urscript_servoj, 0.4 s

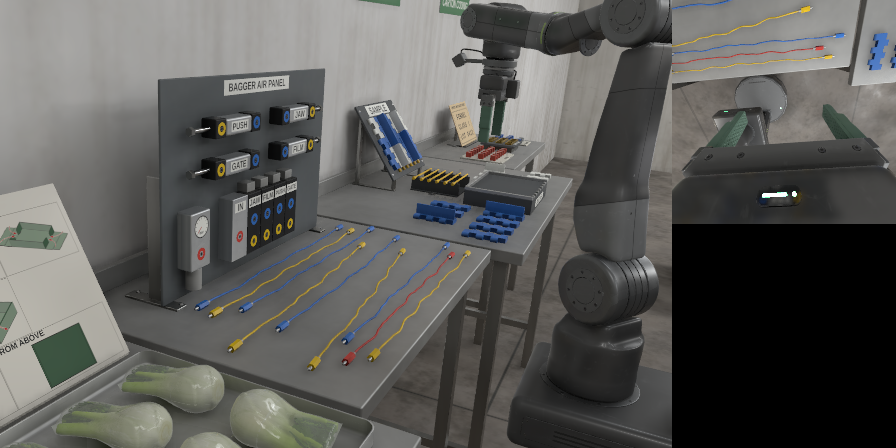R joints 34 10 75 0 95 -34, 344 -272 340, 0 0 -100, 0 -100 0, 110. Torso joints 432. Base. Camera 52 1123 538, 40 -87 -29, -90 -43 6
servoj([0.5961, 0.1722, 1.3161, 0.0003, 1.6534, -0.5958])
rq_move(0)
set_torso([0.432])
set_base([0.000, 0.000, 0.0000])

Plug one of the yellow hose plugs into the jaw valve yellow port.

servoj([0.5963, 0.1711, 1.3051, 0.0003, 1.6659, -0.5961])
set_torso([0.388])
set_base([0.000, 0.000, -0.0006])
